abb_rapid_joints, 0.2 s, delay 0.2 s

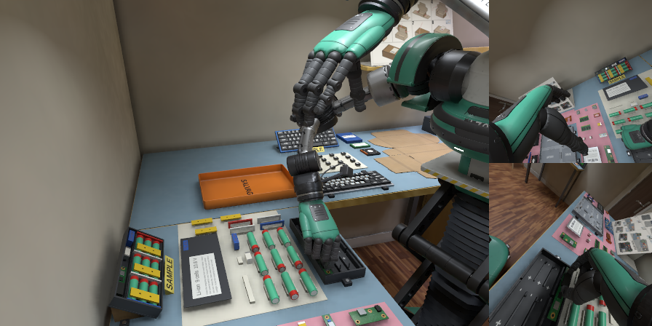R joints 51 47 -64 104 79 -56 -32, 442 -76 37, -1 0 -100, 24 97 0, 15, tips 15 25 124, 15 66 125, 6 44 66, -10 41 59, -21 40 54. L joints 97 13 -56 91 52 -110 60, 519 -9 408, 0 0 -100, -100 0 0, 96, tips 15 12 123, 21 -106 124, 4 -106 125, -13 -107 122, -28 -104 102. Torso joints 262. Base. Camera 833 347 531, -39 -82 -41, -90 44 -3
T_ROB_R: MoveAbsJ [51.4,47.4,-63.8,104.4,78.9,-55.7,-31.5], vmax, fine, tool0;
T_ROB_R: g_MoveTo 14.6;
T_ROB_R: Set_thumb [15.0,25.4,124.4];
T_ROB_R: Set_index [15.3,66.4,125.3];
T_ROB_R: Set_middle [6.5,43.7,66.1];
T_ROB_R: Set_ring [-9.7,40.9,59.4];
T_ROB_R: Set_little [-21.3,40.2,54.2];
T_ROB_L: MoveAbsJ [96.7,13.4,-55.9,91.0,52.5,-110.3,59.7], vmax, fine, tool0;
T_ROB_L: g_MoveTo 96.0;
T_ROB_L: Set_thumb [15.0,12.0,123.1];
T_ROB_L: Set_index [21.1,-105.7,124.2];
T_ROB_L: Set_middle [4.0,-106.2,125.3];
T_ROB_L: Set_ring [-12.6,-106.9,121.5];
T_ROB_L: Set_little [-28.1,-104.4,102.2];
Set_torso [261.6];
Set_base [0.0,0.0,0.0];

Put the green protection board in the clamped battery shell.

T_ROB_R: MoveAbsJ [50.6,46.9,-64.2,103.3,78.4,-54.7,-32.4], vmax, fine, tool0;
T_ROB_R: g_MoveTo 0.6;
T_ROB_R: Set_thumb [15.7,31.7,123.3];
T_ROB_R: Set_index [16.0,60.6,124.1];
T_ROB_R: Set_middle [6.4,43.7,66.0];
T_ROB_R: Set_ring [-9.8,41.0,59.0];
T_ROB_R: Set_little [-21.0,40.2,54.4];
Set_base [0.1,-0.1,0.0];
